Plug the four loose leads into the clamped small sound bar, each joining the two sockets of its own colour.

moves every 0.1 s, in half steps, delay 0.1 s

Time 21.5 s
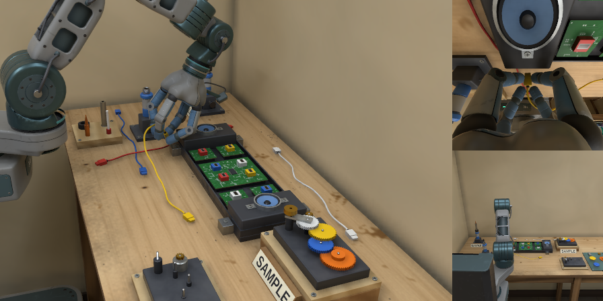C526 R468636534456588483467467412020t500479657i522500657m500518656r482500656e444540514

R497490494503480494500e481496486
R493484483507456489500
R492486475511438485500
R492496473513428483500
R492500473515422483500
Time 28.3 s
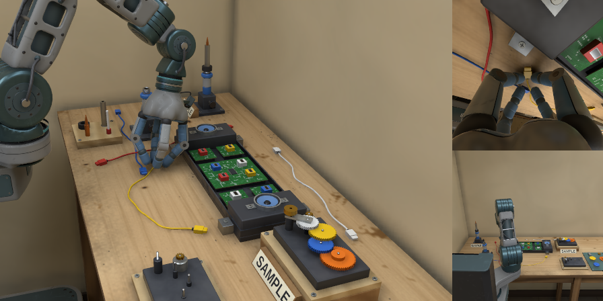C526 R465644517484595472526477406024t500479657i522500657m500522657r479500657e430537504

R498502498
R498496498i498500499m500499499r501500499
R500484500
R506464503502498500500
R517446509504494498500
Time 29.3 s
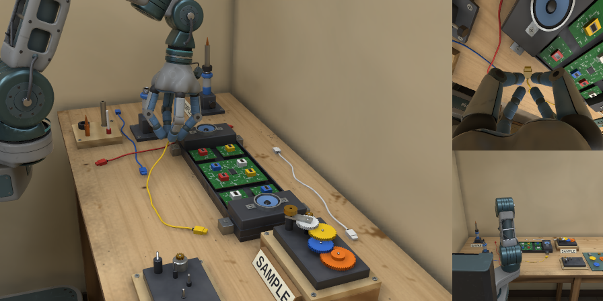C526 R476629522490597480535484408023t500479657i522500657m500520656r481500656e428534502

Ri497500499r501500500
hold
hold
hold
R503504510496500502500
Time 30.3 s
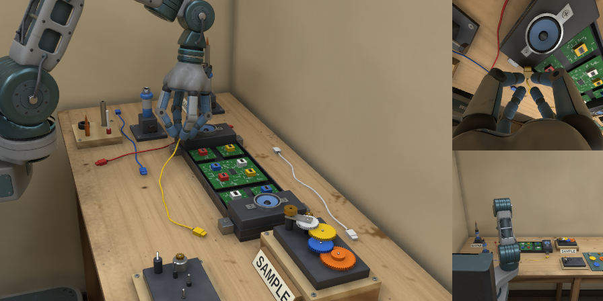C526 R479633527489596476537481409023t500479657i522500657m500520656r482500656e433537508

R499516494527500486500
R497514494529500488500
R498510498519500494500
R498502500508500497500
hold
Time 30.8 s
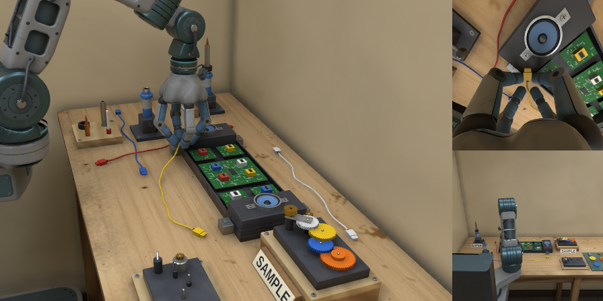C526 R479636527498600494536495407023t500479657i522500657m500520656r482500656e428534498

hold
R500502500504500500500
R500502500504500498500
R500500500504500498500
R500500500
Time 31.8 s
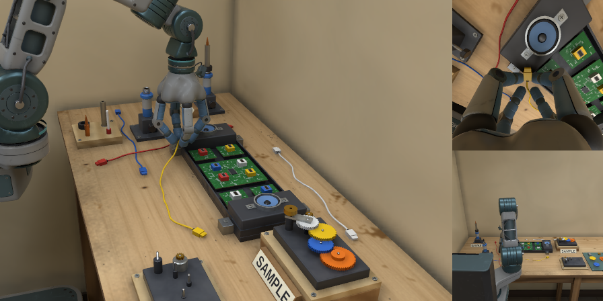C526 R478634527498600495532496405023t500478657i522500657m500520656r482500656e426533497

R466490521478560518500e523512536
R466498521478566522500e533518535
R468502519480566522500
R472514518486556521500
R479524514490544519500
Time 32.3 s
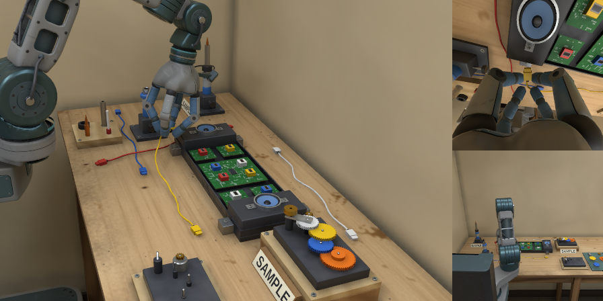C526 R469632532474595485477478405023t500478657i522500657m500520656r482500656e434537507

R487520507495526512500
hold
hold
hold
hold
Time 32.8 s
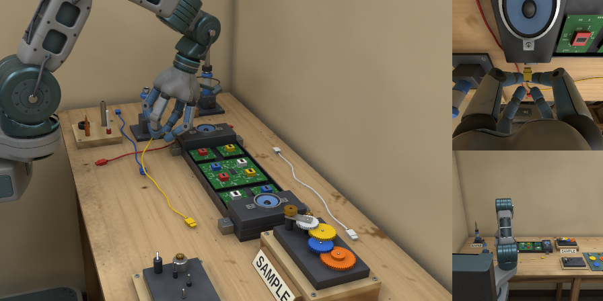C526 R466635534465593486464473410023t500478657i522500657m500520656r482500656e437538508

R506506503500500504500
R514512503
R519510508500500504500
R517504508500502500500
R510500505501500494500
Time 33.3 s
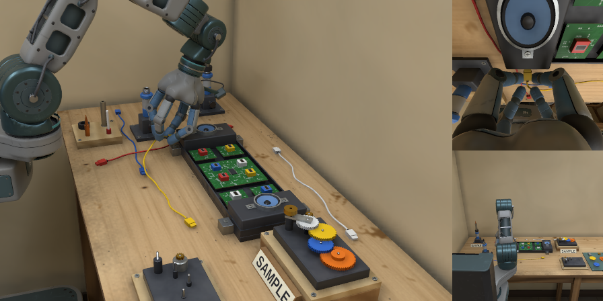C526 R469637534463592486465472410023t500478657i522500657m500520656r482500656e441540510

R506498501503500488500
R504496500505500486500i498499499
R504496500505500486500
R500496500505500486500
R500496500505500484500
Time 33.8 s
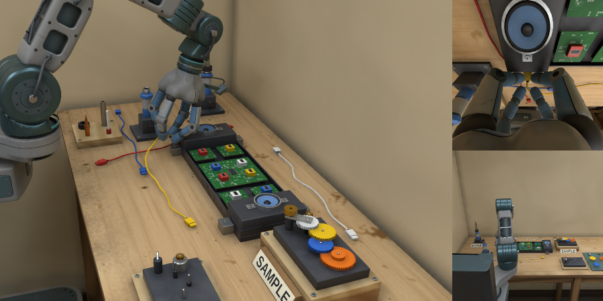C526 R470636535472595489463478410023t500479657i522500657m500520656r482500656e436537508

R500498500507500487500
R500498500505500486500
R500498500505500486500
R500496500505500486500
R500496500505500486500
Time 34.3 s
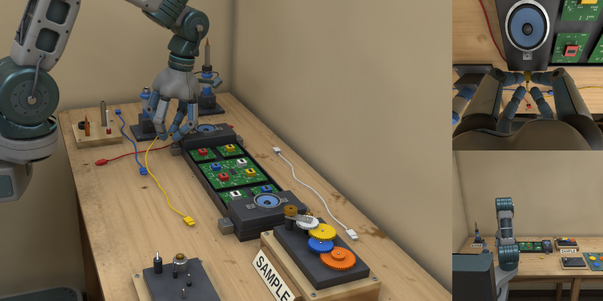C526 R471636535484598494460488409023t500479657i522500657m500520656r482500656e430534504

R500498500505500486500
R500498500505500486500
R500498500505500486500
R502498500505500486500
R500498500505500488500
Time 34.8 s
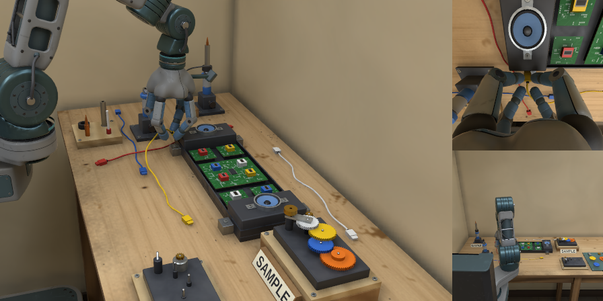C526 R471635535496600498459497409023t500479657i522500657m500520656r482500656e424532500

R500498500505500488500
R502500500505500486500
R502500500505500486500
R500500502505500486500
R502498502505500486500
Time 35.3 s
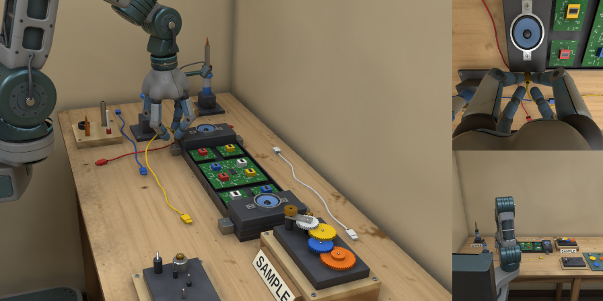C526 R472635535507600503460506409023t500479657i522500657m500520656r482500656e418530496

R500498500505500488500
R496498498502500496500
R492498497497500506500
R494486499492500517500
R496476500490500525500
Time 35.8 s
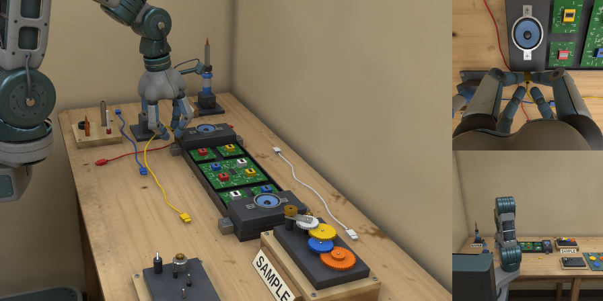C526 R471634535510599504460508409023t500478657i522500657m500520656r482500656e417530496

R500480500492500517500
R500492500497500508500
hold
R500500498
hold
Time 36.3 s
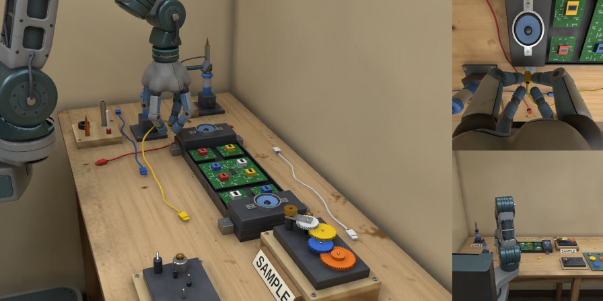C526 R470631535500600500459500409023t500478657i522500657m500520656r482500656e420530498

Rt500505498i492500497m500495498r504500498e503504490
Rt500510496i486500494m500488495r511500495e505510484
Rt500513494i481500490m500484492r515500492
Ri482500491m500488494e499514486
Rt500511495i483500492m500494497r506500497e499520486
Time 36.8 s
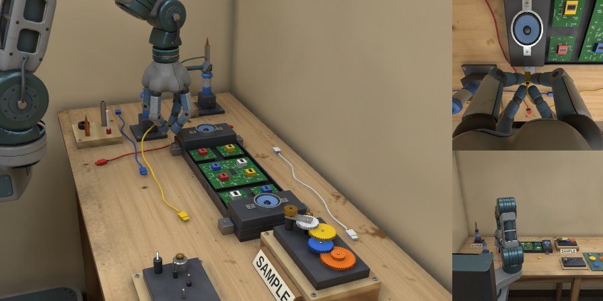C526 R470631535500600500459500409012t500480656i520500656m500511652r491500652e421532495

Rt500510496i485500493m500496498r504500498e495522486
Rt500509496i486500494m500497499r503500499e495520490
Ri487500494r503500499
Rt500508496m500498499r502500499
R502498500m500497499
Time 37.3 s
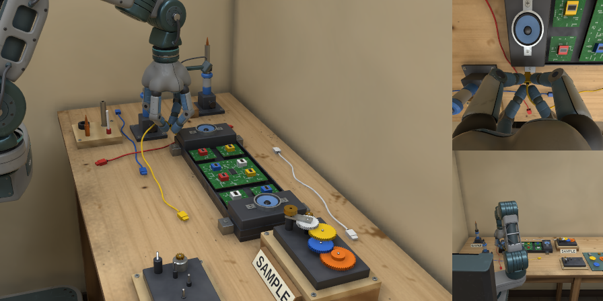C526 R470631535500600500459500409012t500480657i520500657m500512653r490500652e420536493

R517496489500500504500t500513494i481500490m500491495r509500495
R536494473497500510500i480500489m500490494r510500494
R558496453492500517500e549552494
R575496440490500521500t500513494m500491495e569568496
R582498431490500523500t500516492i476500486m500487492r512500492e584564499
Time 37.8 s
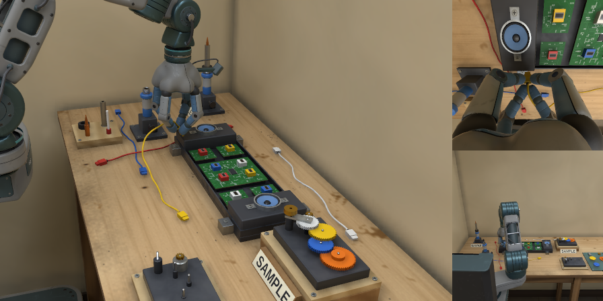C526 R479630528491600496460493409011t500481656i520500656m500511652r491500652e429544492

R588500433492500523500t500519490i471500483m500483489r517500489
R579500440492498521500t500522488i467500479m500479486r520500486
R567498447492500519500t500524485i464500475m500476482r524500482e576568506
R560498455492500517500t500527483i461500471m500473479r527500479e576586504
R566498451492500517500t500526483i460500470m500472477r528500477e584592503
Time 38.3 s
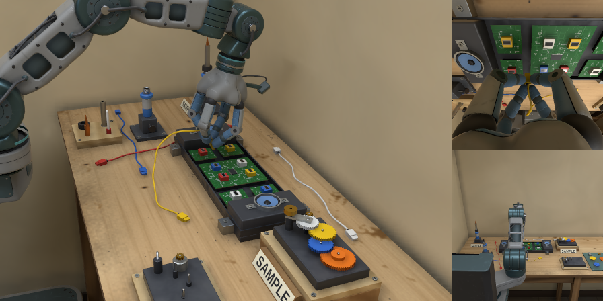C526 R497629513474596491462481409008t500483656i518500656m500509652r492500651e448555493

R573498446490500519500i465500472e594594508
R562506453491500517500i467500473
R541504471493498511500
R522500482496498506500
R521500484498500504500t500521486i468500475m500473479r527500478e532516521
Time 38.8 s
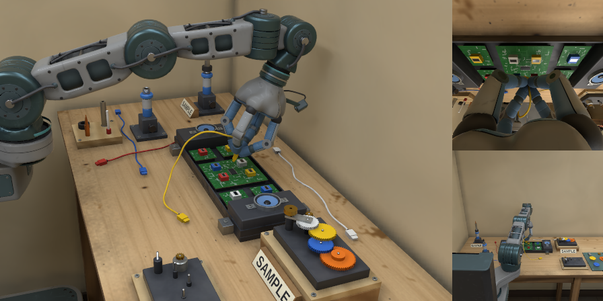C526 R512629501459590485466470411003t500487653i512500653m500509651r493500651e469577496

R521502488498500504500t500517490i474500482m500479486r520500485e526506528
R510500495t500514492i478500485m500483489r517500488e514500521
R500500498498498502500i477500485m500482488e505500512
Ri478500485m500483489r517500488e502500504
R500500502498500500500t500515492i477500485r518500488
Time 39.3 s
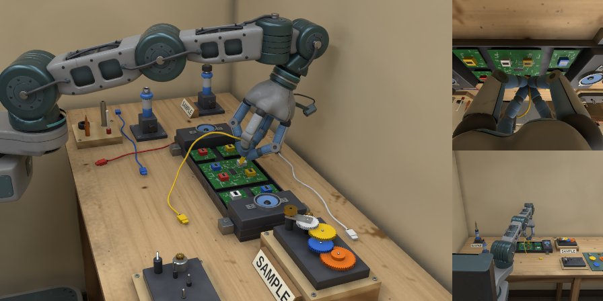C526 R515629498457589483468468411003t500487654i512500654m500509651r493500651e473577500

hold
R500500500m500482488
hold
hold
R500498500
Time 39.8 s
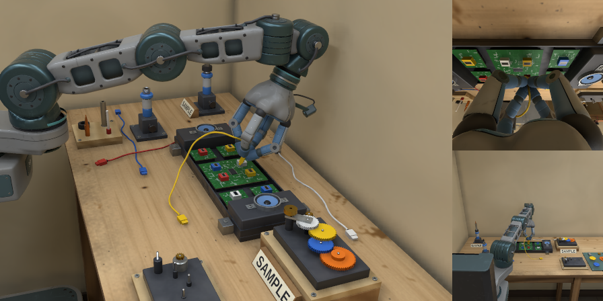C526 R515629498457589483467467411003t500487654i512500654m500509651r493500652e473577500

hold
hold
R500500500500498498500
R502500500503486490500
R502500500504474482500
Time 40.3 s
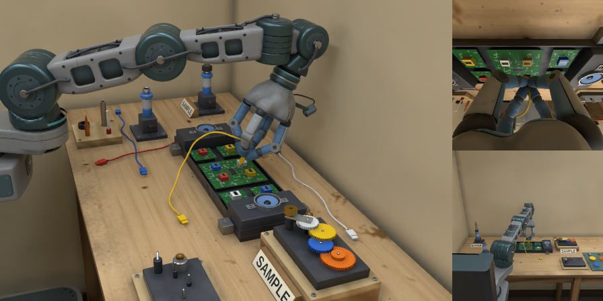C526 R515629498458589482469467411003t500487654i512500654m500509651r493500652e472575499

R500500502506468476500t500517490i475500482m500480486r520500485
R500502504508466475500t500520488i471500479m500476483r524500482
R500500504512464475500t500522486i468500475m500473479r527500478
R500500502514464477500t500523484i466500472m500471476r529500476e468520455
R500502500514462477500
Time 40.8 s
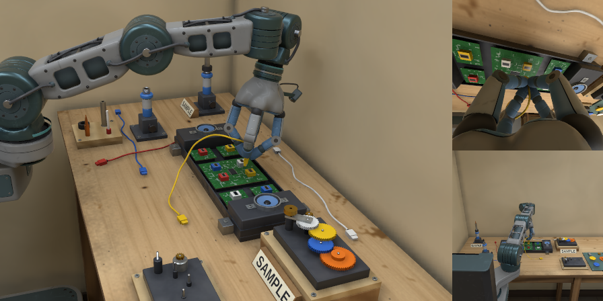C526 R516630499482596479488476404002t500487654i512500654m500509652r493500652e466572491

R502504500514462479500e463538461
R504508500516466481500
R504512500513472485500
R502508500509482491500
Rt500521487i469500476m500474479r526500479
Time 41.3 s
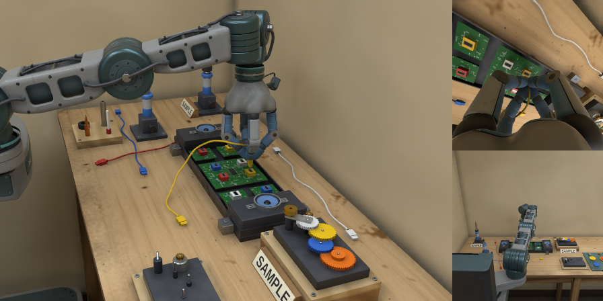C526 R517631499506599489517488402002t500488654i512500654m500509652r493500651e458582480

Rt500516491i475500483m500480486r519500486
R500500498t500515492i477500484m500481487r518500487
hold
Ri476500484
hold
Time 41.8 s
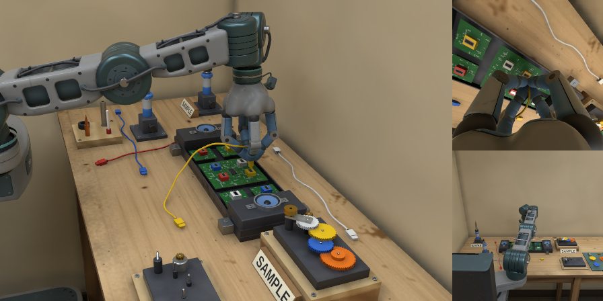C526 R517632499507599490519489402002t500487654i512500654m500509652r493500652e457582480

hold
hold
hold
hold
hold
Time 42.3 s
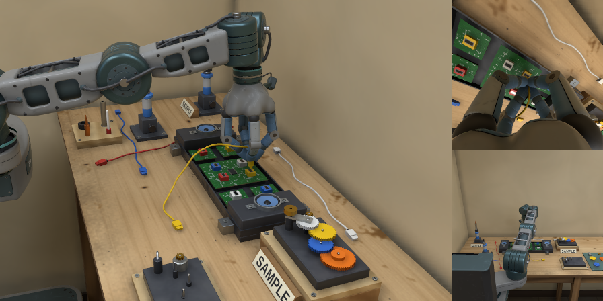C526 R517632499507599490519489402002t500487654i512500654m500509652r493500652e457582480

hold
hold
hold
hold
hold
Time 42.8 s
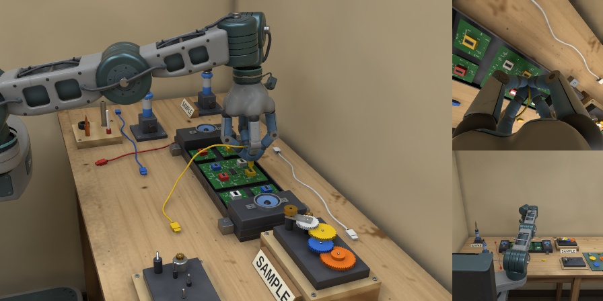C526 R517632499507599490519489402002t500487654i512500654m500509652r493500652e457582480

hold
hold
hold
hold
hold
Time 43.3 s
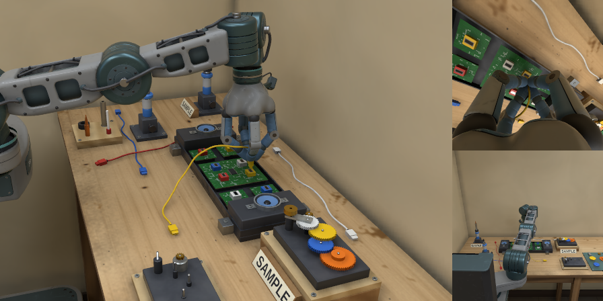C526 R517632499507599490519489402002t500487654i512500654m500509652r493500652e457582480

hold
hold
hold
hold
hold
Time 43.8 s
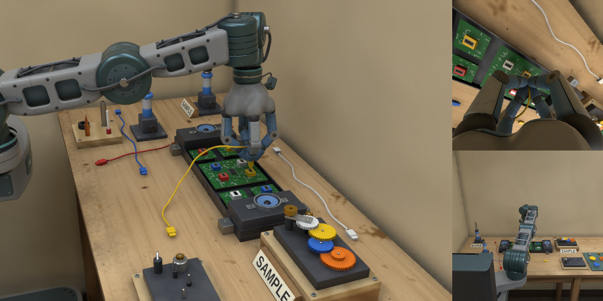C526 R517632499507599490519489402002t500487654i512500654m500509652r493500652e457582480

hold
hold
hold
hold
hold
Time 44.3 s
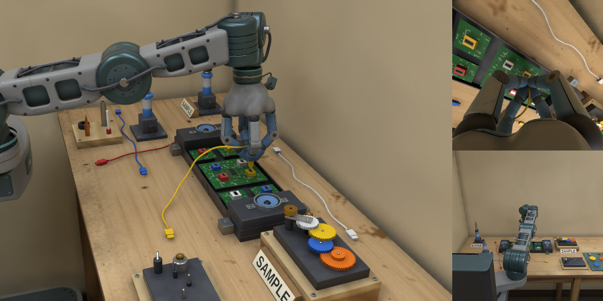C526 R517632499507599490519489402002t500487654i512500654m500509652r493500652e457582480

hold
hold
hold
hold
hold
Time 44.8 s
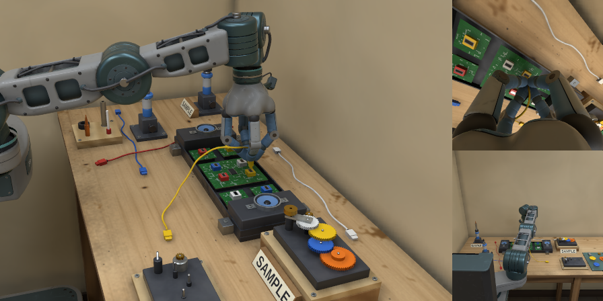C526 R517632499507599490519489402002t500487654i512500654m500509652r493500652e457582480

hold
R500504500
R500506500
R500508500
R500508500
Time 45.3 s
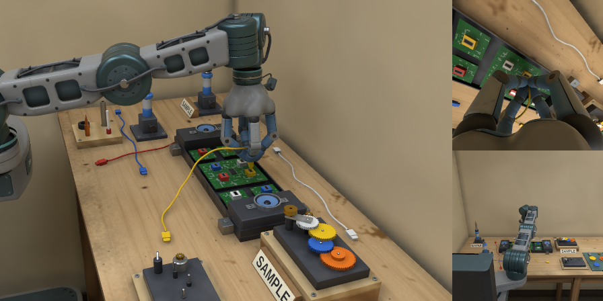C526 R517632499507599490519489402002t500487654i512500654m500509652r493500652e458583480

R500508500
R500508500
R500508500
R500510500500498500500t500517490i474500482m500479485r521500485
R500512500t500520487i471500478m500476481r524500481
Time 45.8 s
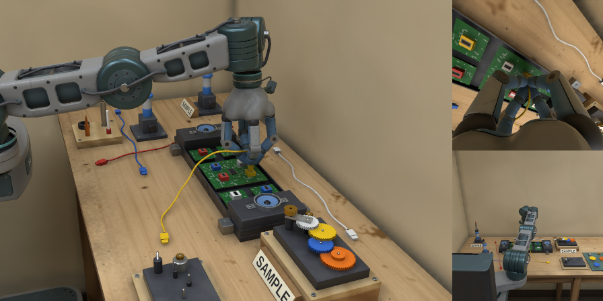C526 R518634499507599490519489402002t500487654i512500654m500509652r493500652e458584480

R500512500t500522485i467500474m500472478r527500478
R500512500t500523484i466500472m500471476r529500476
hold
hold
R500514500
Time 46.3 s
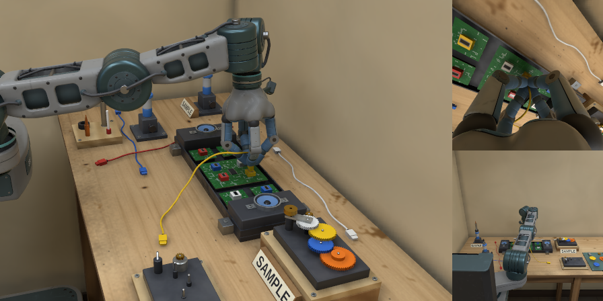C526 R518634499508599490519489403002t500488653i512500654m500509652r493500652e458585480

R500518500
R500522502
R500522500
R500524500
R500526500
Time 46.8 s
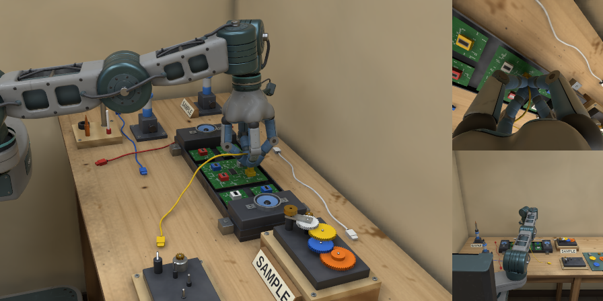C526 R518635499508599490520488403002t500488653i512500654m500509652r493500652e458586480

hold
hold
hold
hold
hold
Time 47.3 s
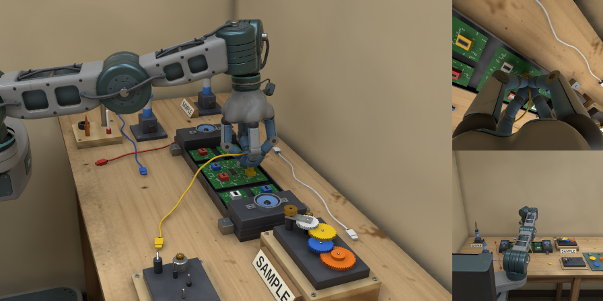C526 R518635499508599490520488403002t500488653i512500654m500509652r493500652e458586480

hold
hold
hold
hold
hold
